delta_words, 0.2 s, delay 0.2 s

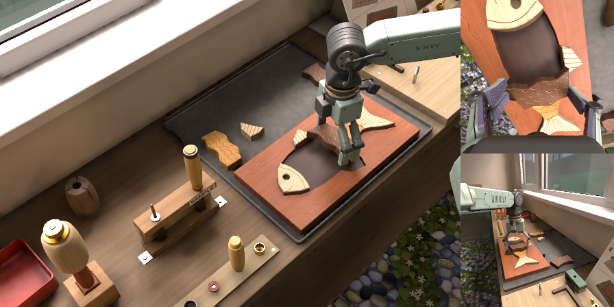R 167 820 717, 0 100 0, -38 0 92, 103. Base. Camera 876, -5 76 65, 100 7 0

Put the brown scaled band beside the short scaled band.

R down 10 close 6 B500500500
